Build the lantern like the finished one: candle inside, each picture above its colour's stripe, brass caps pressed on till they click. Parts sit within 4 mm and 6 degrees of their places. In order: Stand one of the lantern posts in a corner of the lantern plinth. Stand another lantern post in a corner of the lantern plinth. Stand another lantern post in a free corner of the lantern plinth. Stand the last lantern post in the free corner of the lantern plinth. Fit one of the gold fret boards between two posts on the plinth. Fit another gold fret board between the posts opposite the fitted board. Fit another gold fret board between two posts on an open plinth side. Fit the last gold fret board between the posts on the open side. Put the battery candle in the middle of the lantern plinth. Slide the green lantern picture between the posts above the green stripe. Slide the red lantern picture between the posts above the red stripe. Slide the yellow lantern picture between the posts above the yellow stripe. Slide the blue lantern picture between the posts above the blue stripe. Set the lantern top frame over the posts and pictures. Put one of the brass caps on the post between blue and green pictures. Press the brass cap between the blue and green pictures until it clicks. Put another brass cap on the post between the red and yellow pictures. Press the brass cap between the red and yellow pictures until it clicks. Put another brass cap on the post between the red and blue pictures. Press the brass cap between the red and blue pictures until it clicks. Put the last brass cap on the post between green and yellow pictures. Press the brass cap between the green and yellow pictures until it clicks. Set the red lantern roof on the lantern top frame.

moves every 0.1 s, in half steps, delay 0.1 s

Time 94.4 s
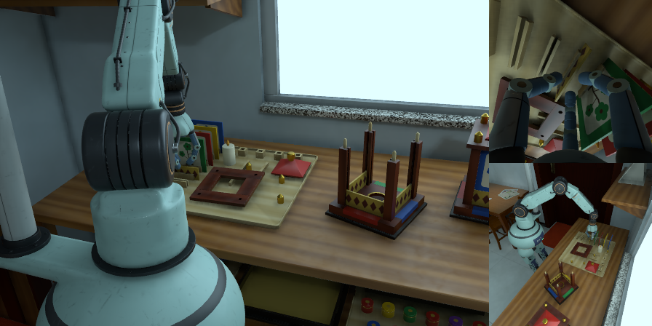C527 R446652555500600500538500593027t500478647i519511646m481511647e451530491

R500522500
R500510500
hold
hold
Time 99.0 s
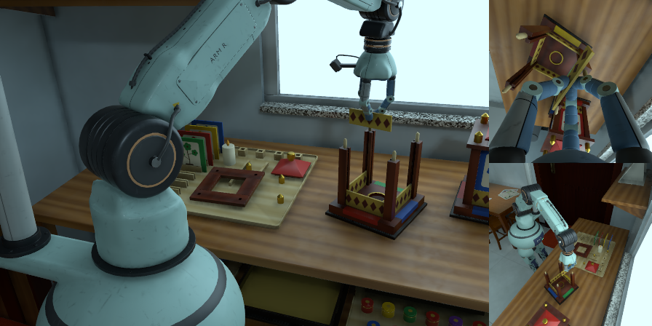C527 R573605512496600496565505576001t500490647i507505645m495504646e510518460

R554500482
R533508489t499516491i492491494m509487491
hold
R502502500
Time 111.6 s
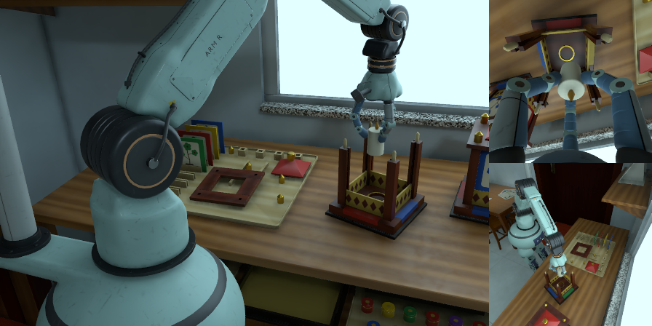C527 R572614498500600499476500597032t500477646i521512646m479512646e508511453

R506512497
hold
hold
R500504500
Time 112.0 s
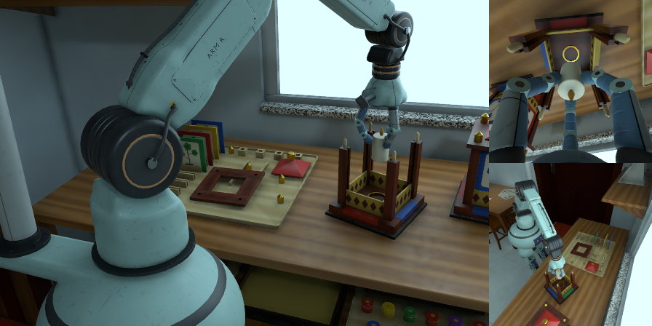C527 R573616497500600499476501597032t500477646i521513646m479512646e510513453

R500516500502500502500
R500540500
R500564498
R500580500
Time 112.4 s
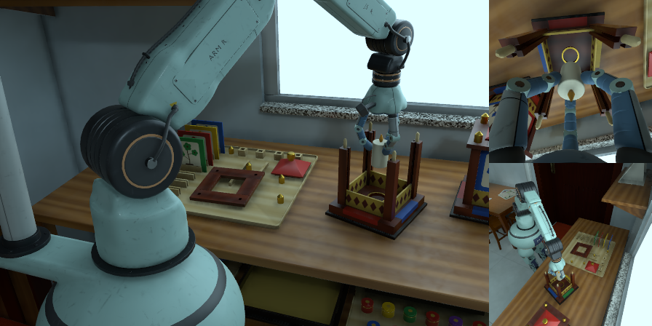C527 R573624497499600500476500597032t500477646i521513646m479512646e513516454

R500582500
R500568500
R500548500
R500530500
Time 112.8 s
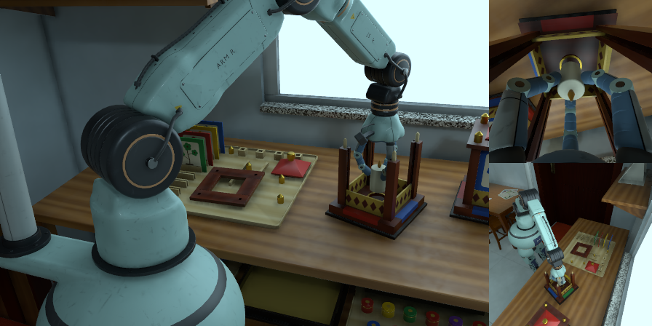C527 R573638497499600500476500597032t500477646i521513646m479512646e516522456

R500520500
R500512500
R500508500
R500508500
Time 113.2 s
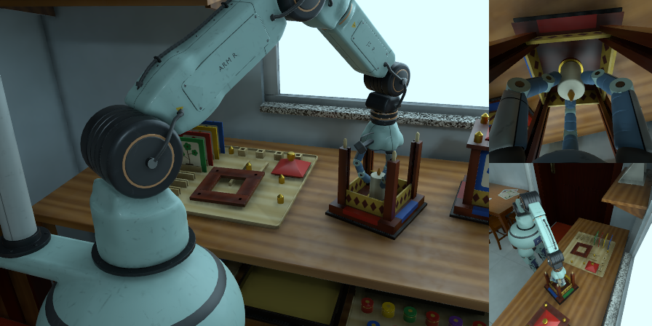C527 R573642497499600500476500597032t500477646i521513646m479512646e517525457

R500508500
R500508500
R500506500
R500504500
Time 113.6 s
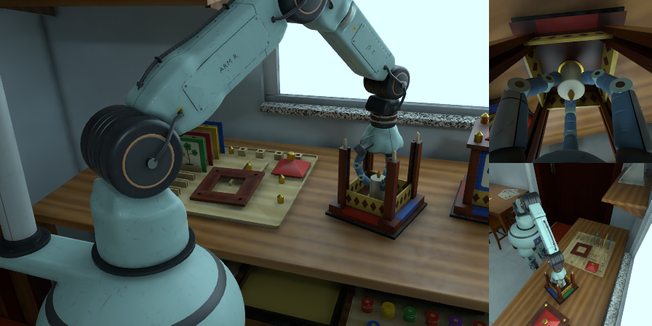C527 R573644497499600500476500597032t500477646i521513646m479512646e518526458

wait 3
Rt500506498i492495497m508496497
Rt500499500i499500500m501500500
Rt500498500i502501500m498501500
Rt500496500i503502500m496502500
Rt500491500i507504500m493504500
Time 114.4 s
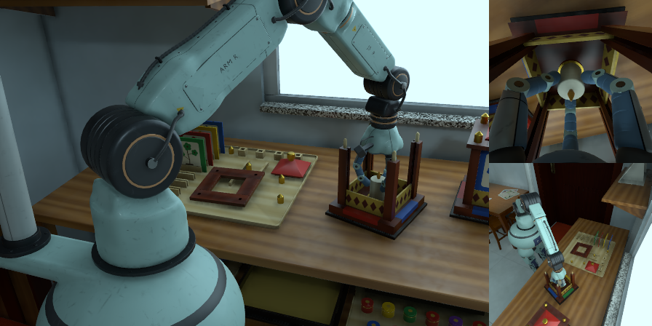C527 R573645497499600500476500597036t500475646i523513646m477513647e518527458

Ri507504500m493504500
Ri505502500m496503500
Ri502501500
R500488500
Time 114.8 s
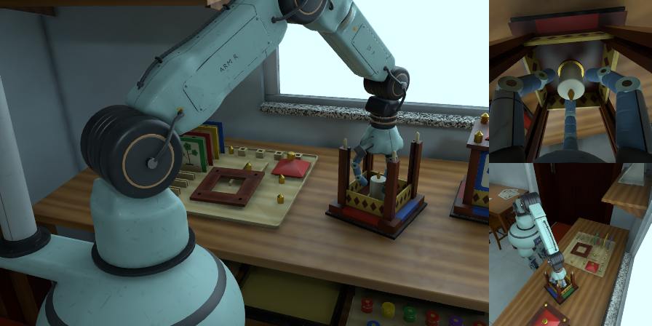C527 R573644497499600500476500597051t500466647i529517646m471517647e518527458

R500464500
R500436500
R500412500
R498396500
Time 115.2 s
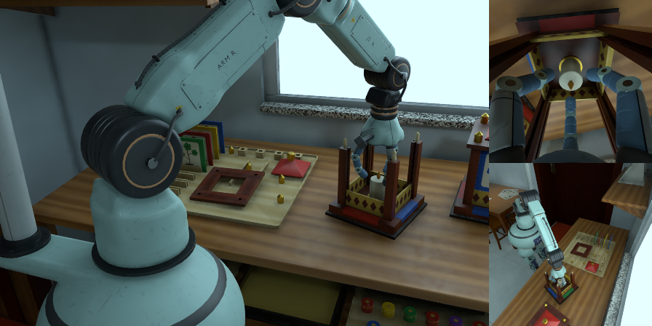C527 R573635497499600500476500597052t500466647i529517646m471517647e515520455

R498386500
R498410500
R498458500
hold
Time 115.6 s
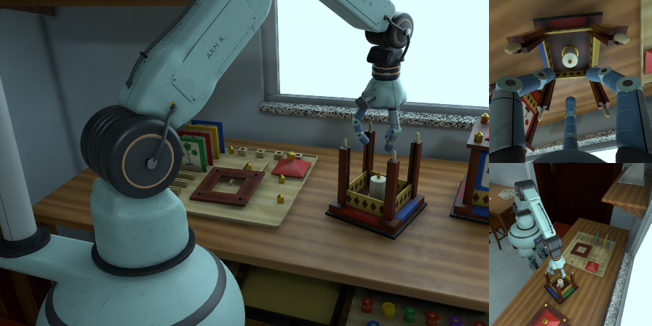C527 R573615497500600500477499597052t500466647i529517646m471517647e510512452

hold
R500500500
R479488511500502498500t500512500i490494500m510494500
R445470535502508498500
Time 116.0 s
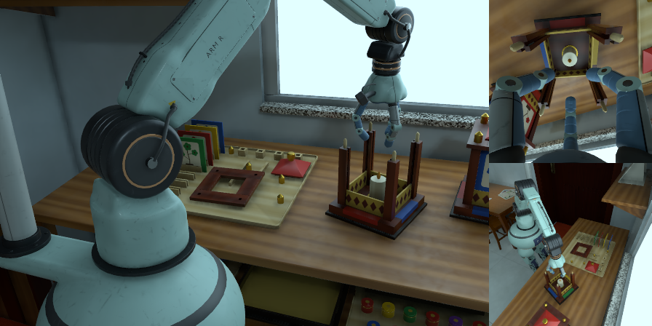C527 R572614498499600500477500597051t500466647i529517646m471517647e508511452

R415470553501512496500t500506500i495497500m504497500
R402490561499514496500t500510496i487492494m513492494
R400508562500516498500t500502500i497499500m503498500
R400514562502516498500t500511496i487493494m513493494
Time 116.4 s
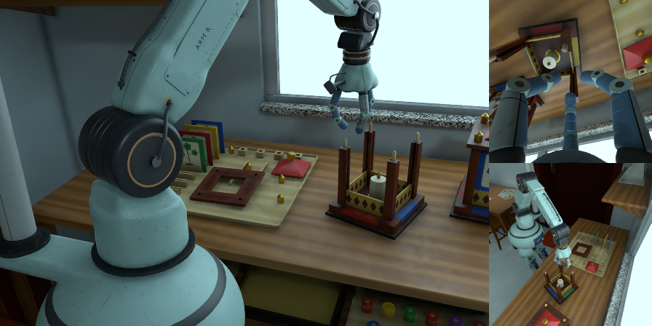C527 R557609507502600500484500599030t500477646i520511646m480512646e499505454

R398516562501516496500t500517492i479488488m521488488
R398516562501516496500t500502499i497498499m503498499
R398516562500516498500t500491505i510506506m490506506
R400516560500514498500t500488506
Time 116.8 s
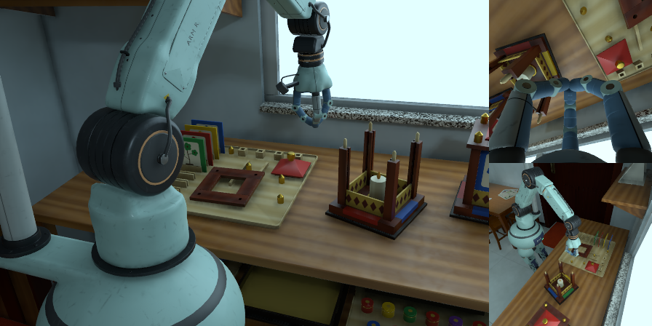C527 R532613522506600500498500600003t500488642i508504641m492504641e486503462

R400516558502514498500
R400516558501516496500
R398516560499516496500
R398516560500516498500
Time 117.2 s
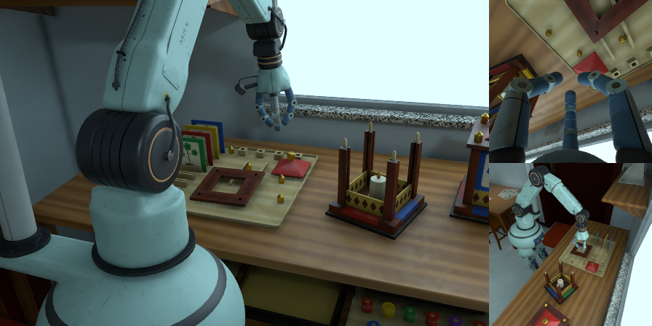C527 R513616533509600499508500600026t500478647i518511647m482510647e479504467

R400516558500516498500
R397516556499514496500
R399516556499514496500
R399514556502516498500
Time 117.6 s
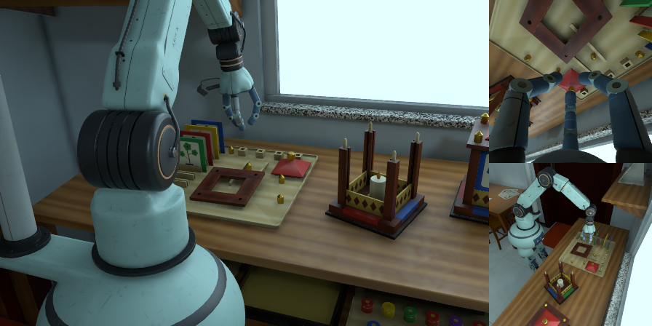C527 R490620546512599497519501598026t500478647i518511647m482511647e468509476

R397516556500516498500
R399516554500514498500
R405520551500514498500
R414526545499512496500
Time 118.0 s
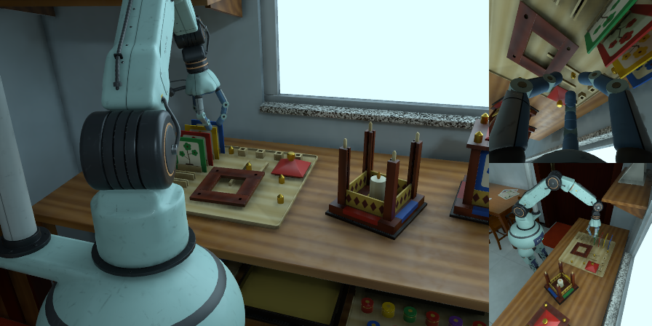C527 R465623559515599495532500595027t500478647i518511647m482511647e455521486

R436534534500510498500
R461536520500506500500
R483528509
R496512503
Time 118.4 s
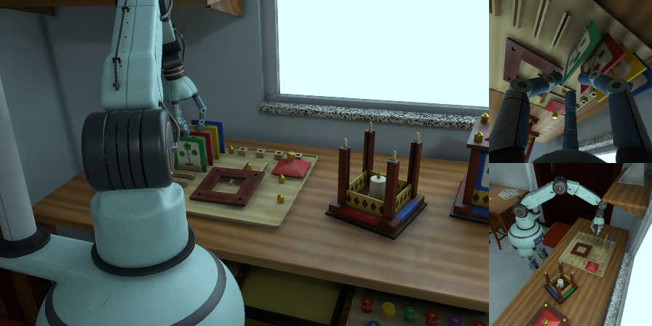C527 R453630565516598493538500593027t500478647i518511647m482511647e449530491

hold
R500500500
hold
R502504500
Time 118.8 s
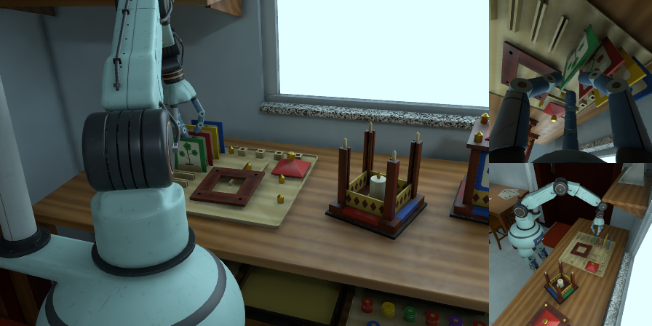C527 R453631565516599493538500593027t500478647i518511647m482511647e449530491

R504510501
R504520501500502500500
R502530502
R500530500
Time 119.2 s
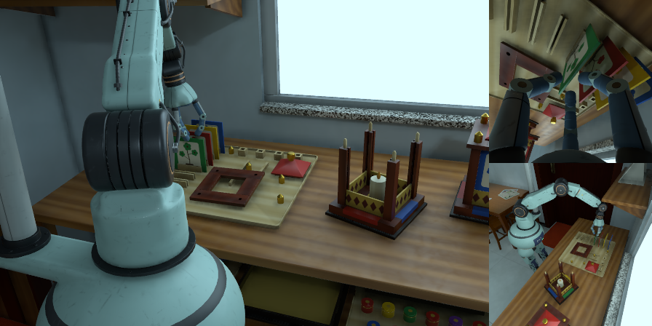C527 R454634565516599493539500592027t500478647i518511647m482511647e450531492

R500524500
R500514500
R500508500
hold
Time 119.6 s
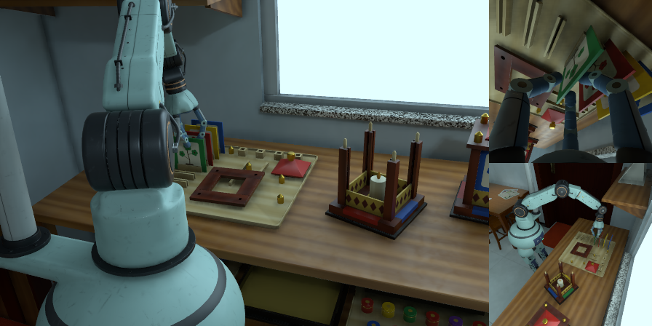C527 R454639565516599493539500592027t500478647i518511647m482511647e450534493

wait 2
Rt500506500i496497500m505497500
hold
Rt500506500i495497500
Rt500506500i495497500m505497500
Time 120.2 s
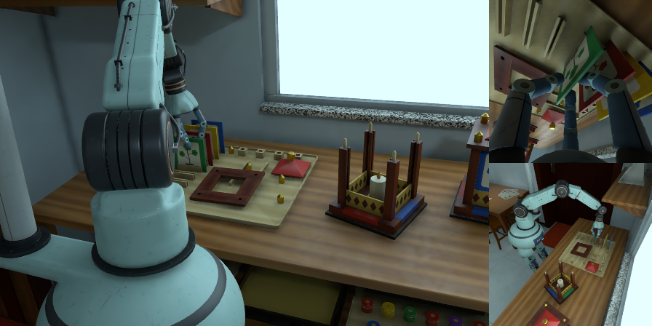C527 R454639565516599493539500592020t500482647i516509647m485509647e450534493

Rt500506500i495497500m505497500
Rt500506500i495497500m505497500
Rt500506500i495497500m505497500
Rt500501499i499499499m506496499
